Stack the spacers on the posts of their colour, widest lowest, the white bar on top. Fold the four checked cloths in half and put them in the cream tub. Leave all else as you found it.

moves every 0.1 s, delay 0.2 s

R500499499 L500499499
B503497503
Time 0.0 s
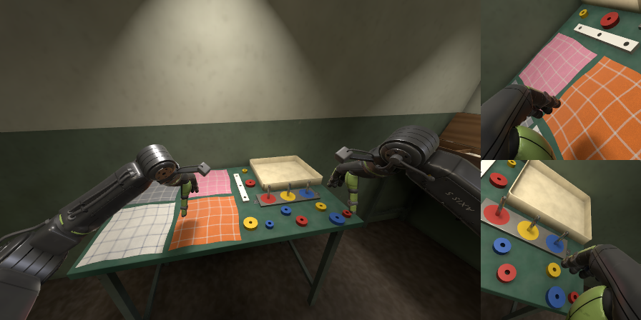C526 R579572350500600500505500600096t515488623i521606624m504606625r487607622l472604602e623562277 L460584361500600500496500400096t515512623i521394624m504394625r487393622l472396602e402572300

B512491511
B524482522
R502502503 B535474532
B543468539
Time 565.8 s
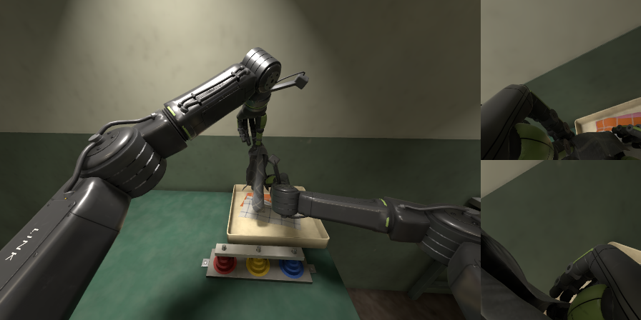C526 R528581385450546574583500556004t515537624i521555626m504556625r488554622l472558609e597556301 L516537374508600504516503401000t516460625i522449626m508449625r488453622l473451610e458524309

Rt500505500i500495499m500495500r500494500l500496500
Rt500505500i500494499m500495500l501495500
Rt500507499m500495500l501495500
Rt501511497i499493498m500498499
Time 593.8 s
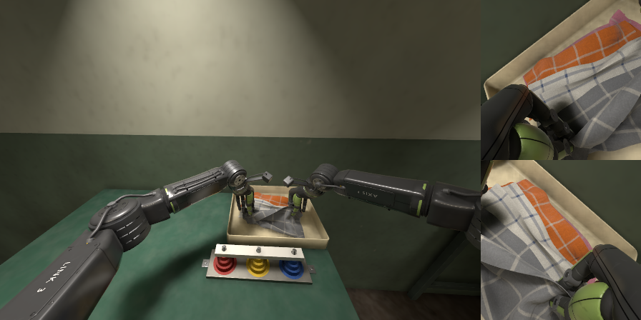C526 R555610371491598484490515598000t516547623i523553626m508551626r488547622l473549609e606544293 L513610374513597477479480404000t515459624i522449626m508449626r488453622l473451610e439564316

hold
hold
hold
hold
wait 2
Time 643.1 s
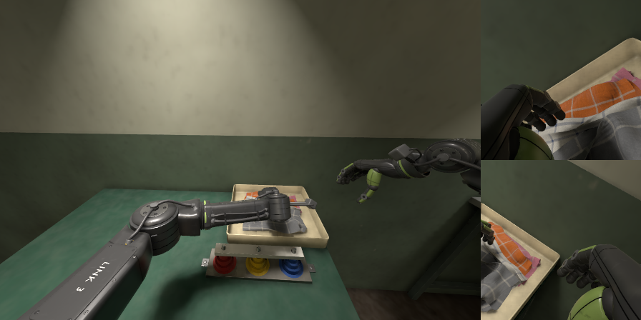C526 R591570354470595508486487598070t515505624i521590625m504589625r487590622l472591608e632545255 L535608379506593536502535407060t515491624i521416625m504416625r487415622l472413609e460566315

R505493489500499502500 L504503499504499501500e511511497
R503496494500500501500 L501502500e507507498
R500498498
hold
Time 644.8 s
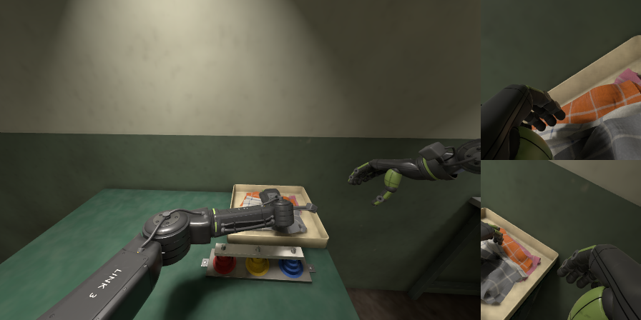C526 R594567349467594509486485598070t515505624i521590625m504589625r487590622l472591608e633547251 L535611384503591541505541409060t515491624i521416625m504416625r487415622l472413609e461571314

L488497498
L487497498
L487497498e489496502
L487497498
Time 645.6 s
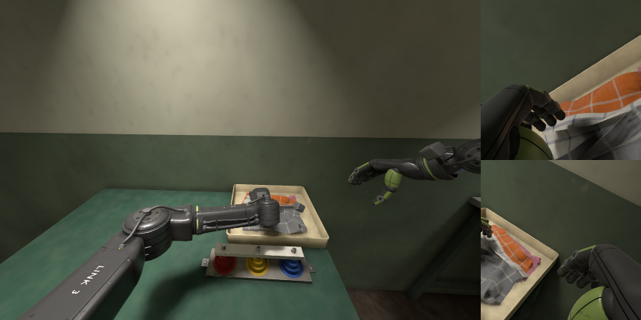C526 R594567349467594509486485598070t515505624i521590625m504589625r487590622l472591608e633547251 L525610383503591541505541409060t515491624i521416625m504416625r487415622l472413609e450569316

L490497499
L491497500
L492497500
L493498499
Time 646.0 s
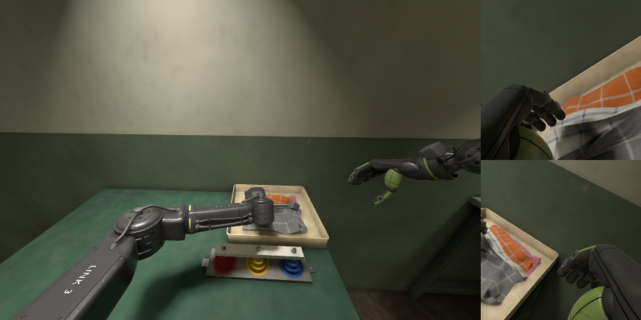C526 R595567349467594509486485598070t515505624i521590625m504589625r487590622l472591608e633547251 L520609383502591540505540409060t515491624i521416625m504416625r487415622l472413609e447569316

L495498499
hold
hold
hold
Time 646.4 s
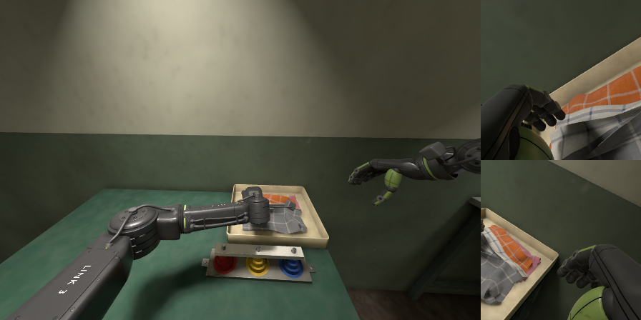C526 R595567349467594509486485598070t515505624i521590625m504589625r487590622l472591608e633547251 L518609383502591540505540409060t515491624i521416625m504416625r487415622l472413609e445569316

L499499499
L497499499
L495500500
L492500501
L491500502
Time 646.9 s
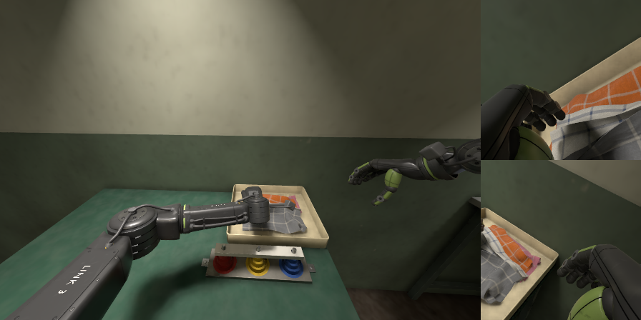C526 R595567349467594509486485598070t515505624i521590625m504589625r487590622l472591608e633547251 L518609383502591540505540409060t515491624i521416625m504416625r487415622l472413609e444569316

L491499504
L492499506
L492499509e497496500
L493498511
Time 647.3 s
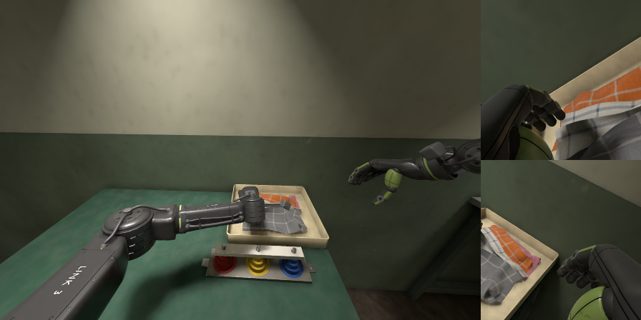C526 R595567349467594509486485598070t515505624i521590625m504589625r487590622l472591608e633547251 L514609385502591540505540409060t515491624i521416625m504416625r487415622l472413609e442569316

L495497513
L497497514
L498495514
L498492513
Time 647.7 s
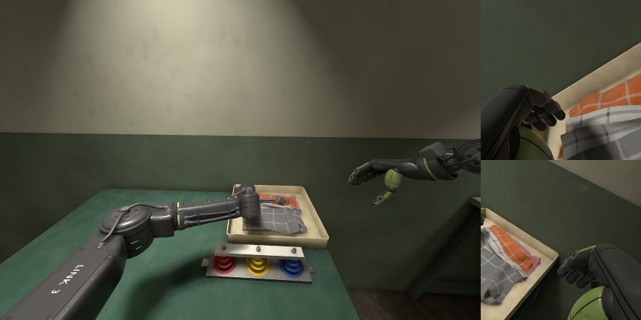C526 R595567349467594509486485598070t515505624i521590625m504589625r487590622l472591608e633547251 L512609391502591540505540409060t515491624i521416625m504416625r487415622l472413609e442568316

L498488509
L497484505
L497483501
L496483498
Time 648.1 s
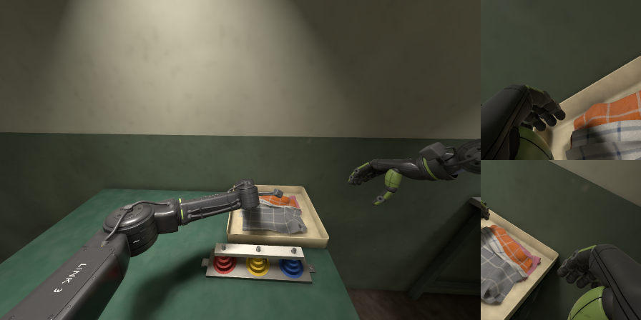C526 R595567349467594509486485598070t515505624i521590625m504589625r487590622l472591608e633547251 L512605395502592540505540409060t515491624i521416625m504416625r487415622l472413609e443566316

L496484494e496490501
L497484492e496489501
L497485491
L497487491500501501500
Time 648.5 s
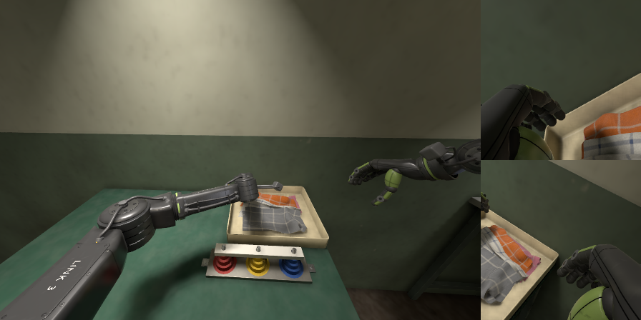C526 R595567349467594509486485598070t515505624i521590625m504589625r487590622l472591608e633547251 L511599394502591540505540409060t515491624i521416625m504416625r487415622l472413609e441562316

L497487492
L497488493500500500500
L497489493
L498490494
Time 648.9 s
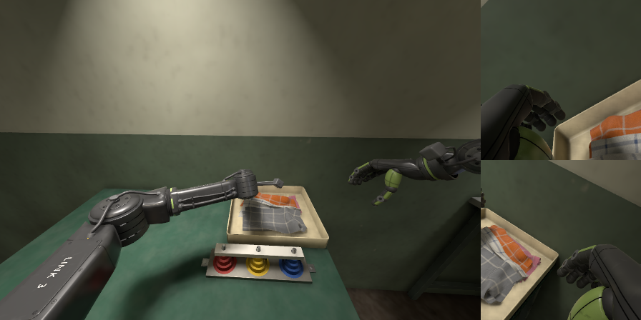C526 R595567349467594509486485598070t515505624i521590625m504589625r487590622l472591608e633547251 L510593391502591541504540409060t515491624i521416625m504416625r487415622l472413609e439560316

L498491495
L498493495
L498495496
hold
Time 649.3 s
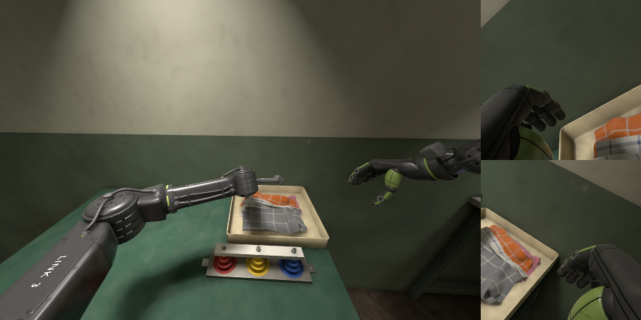C526 R595567349467594509486485598070t515505624i521590625m504589625r487590622l472591608e633547251 L509590389502591541505541409060t515491624i521416625m504416625r487415622l472413609e437558316

hold
hold
L494493496500501500500t500505500i500495500m500495500r500495500l500496499
L488487492499502499500
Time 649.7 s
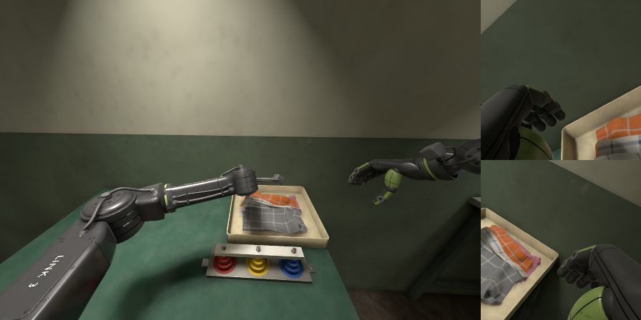C526 R595567349467594509486485598070t515505624i521590625m504589625r487590622l472591608e633547251 L509589389502591541505540409060t515491624i521416625m504416625r487415622l472413609e437558316

L483482488498503499500
Re500501500 L481480486497503499500e477488495
L478477484497503498500l500499500e474487493
L474476482497504498500e471489491
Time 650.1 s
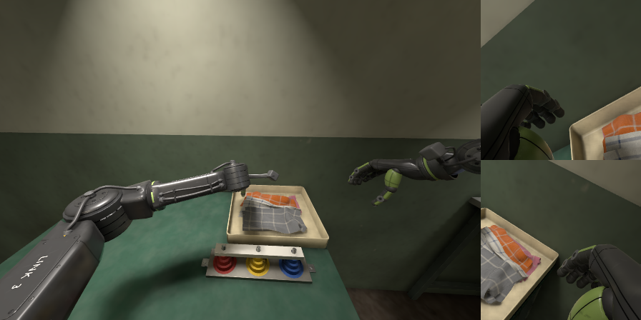C526 R595567349467594509486485598070t515505624i521590625m504589625r487590622l472591608e634547251 L503582384505592538501538408069t515496624i521411625m504411625r487410622l472409608e429555315

L470477480496505499500e465489487
L466479478496505499500
L463483476496505498500
L461487474495505498500
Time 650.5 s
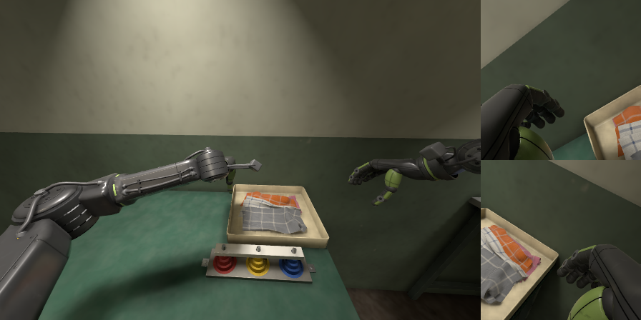C526 R595567349467594509486485598070t515505624i521590625m504589625r487590622l472591608e634547251 L491573376509594533496534406070t515496624i521411625m504411625r487410622l472408608e414550309

L460490474495505498500
L461492474496505498500
L461493474496505498500
L462493474496505498500e466498466
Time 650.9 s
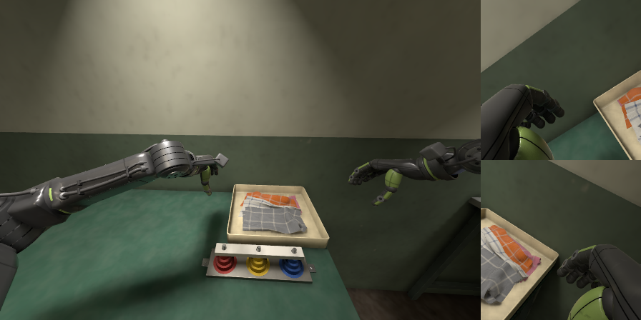C526 R595567349467594509486485598070t515505624i521590625m504589625r487590622l472591608e634547251 L475569365514595527490528405070t515496624i521411625m504411625r487410622l472408608e397550298

L464493476496505498500
L466494478496504499500
L470495480496504499500
L474494483497503499500
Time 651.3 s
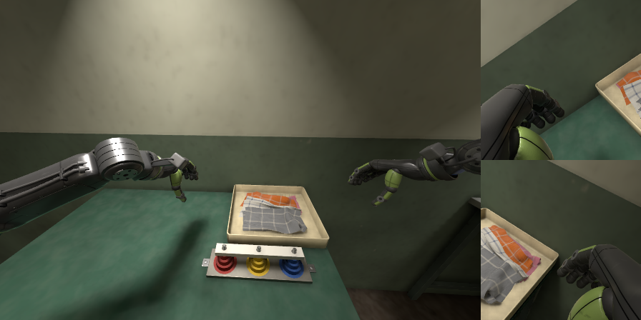C526 R595567349467594509486485598070t515505624i521590625m504589625r487590622l472591608e634547251 L459566354518596520484523404070t515496624i521411625m504411625r487410622l472408608e383551284

L478495486497503499500
L483496488498502499500
L490498493499501499500
hold
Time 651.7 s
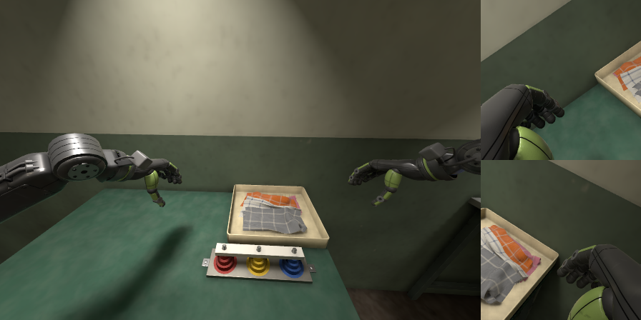C526 R595567349467594509486485598070t515505624i521590625m504589625r487590622l472591608e634547251 L450565348521597516480520404070t515496624i521411625m504411625r487410622l472408608e377551274

hold
hold
hold
hold
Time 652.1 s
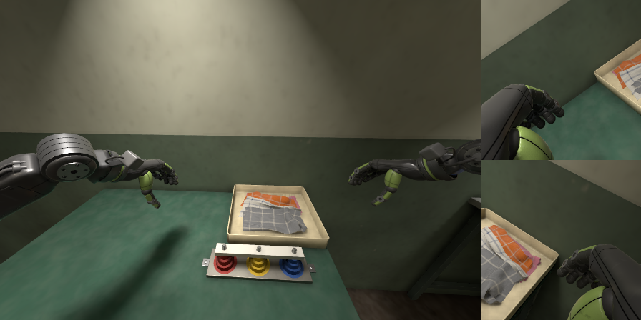C526 R595567349467594509486485598070t515505624i521590625m504589625r487590622l472591608e634547251 L449565348521597516480520404070t515496624i521411625m504411625r487410622l472408608e377552273

hold
hold
hold
hold
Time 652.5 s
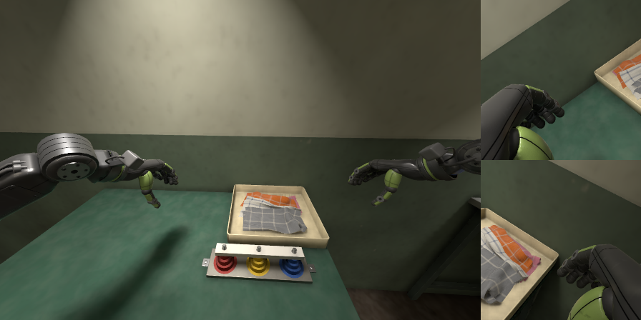C526 R595567349467594509486485598070t515505624i521590625m504589625r487590622l472591608e634547251 L449565348521597516480520404070t515496624i521411625m504411625r487410622l472408608e377552273

hold
hold
hold
hold
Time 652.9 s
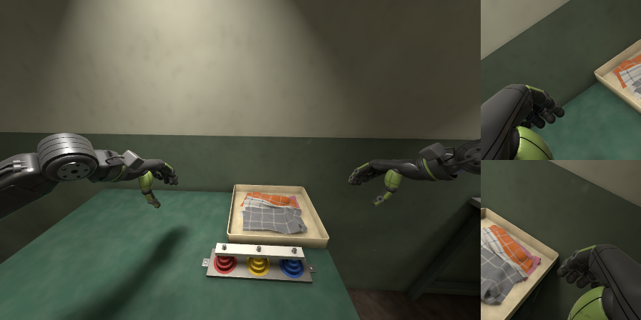C526 R595567349467594509486485598070t515505624i521590625m504589625r487590622l472591608e634547251 L449565348521597516480520404070t515496624i521411625m504411625r487410622l472408608e377552273

done
